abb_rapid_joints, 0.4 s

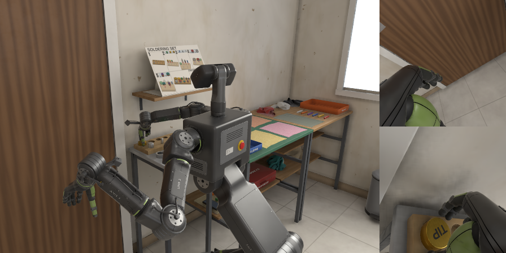R joints 87 11 -96 61 -133 81 -90, 668 -104 45, 8 -7 -99, 83 -55 11, 62, tips 15 8 124, 24 85 125, 6 85 125, -10 41 64, -22 40 59. L joints -48 42 94 114 90 -98 -24, 157 570 124, 0 0 -100, -100 0 0, 96, tips 15 12 123, 21 -106 124, 4 -106 125, -13 -107 122, -28 -104 102. Torso joints 323. Base. Camera -716 1004 711, 63 -71 -31, -75 -67 0
T_ROB_R: MoveAbsJ [87.2,10.5,-95.9,60.7,-132.9,81.4,-89.8], vmax, fine, tool0;
T_ROB_R: g_MoveTo 61.9;
T_ROB_R: Set_thumb [15.5,8.2,124.2];
T_ROB_R: Set_index [23.9,84.8,125.3];
T_ROB_R: Set_middle [6.0,85.4,125.4];
T_ROB_R: Set_ring [-10.0,41.1,64.4];
T_ROB_R: Set_little [-22.0,39.6,58.6];
T_ROB_L: MoveAbsJ [-48.0,41.8,94.2,114.1,89.7,-98.3,-24.3], vmax, fine, tool0;
T_ROB_L: g_MoveTo 96.0;
T_ROB_L: Set_thumb [15.0,12.0,123.1];
T_ROB_L: Set_index [21.1,-105.6,124.2];
T_ROB_L: Set_middle [4.0,-106.2,125.3];
T_ROB_L: Set_ring [-12.6,-106.9,121.5];
T_ROB_L: Set_little [-28.1,-104.4,102.2];
Set_torso [323.2];
Set_base [0.0,0.0,0.0];

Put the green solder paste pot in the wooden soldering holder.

T_ROB_R: MoveAbsJ [87.8,10.8,-96.0,61.8,-133.2,82.1,-89.3], vmax, fine, tool0;
T_ROB_R: g_MoveTo 61.8;
T_ROB_R: Set_thumb [15.4,8.9,124.2];
T_ROB_R: Set_index [23.9,85.6,125.3];
T_ROB_R: Set_middle [6.0,85.6,125.4];
T_ROB_R: Set_ring [-10.0,40.1,65.6];
T_ROB_R: Set_little [-21.4,38.6,60.0];
